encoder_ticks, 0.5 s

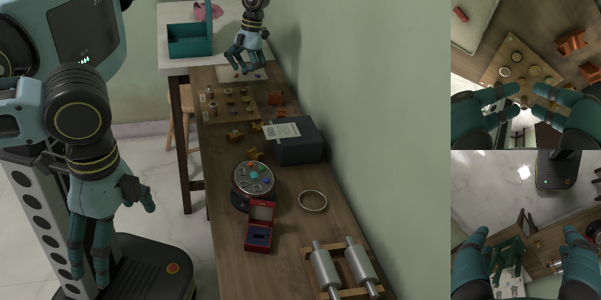R joints 6 104 0 128 -75 86 127, 352 -341 264, 0 0 -100, 0 100 0, 112, tips 19 -66 131, 19 66 131, -19 66 131, -19 -66 131. L joints 84 102 -105 113 -83 73 -17, 304 429 101, -9 -23 -97, 91 -41 1, 16, tips 19 16 109, 19 -16 109, -19 -16 109, -19 16 109. Torso joints 757. Base. Camera 620 -629 717, -26 72 -64, 95 32 -1
2116,3235,2053,3502,1200,3031,3488,112,19,-66,131,19,66,131,-19,66,131,-19,-66,131,3005,3211,852,3333,1108,2883,1856,16,19,16,109,19,-16,109,-19,-16,109,-19,16,109,757,0,0,2048

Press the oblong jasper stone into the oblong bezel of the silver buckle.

2110,3236,2058,3501,1199,3029,3488,112,19,-66,131,19,66,131,-19,66,131,-19,-66,131,3017,3307,714,3133,1188,2752,1828,16,19,17,109,19,-16,109,-19,-16,109,-19,16,109,757,0,0,2048
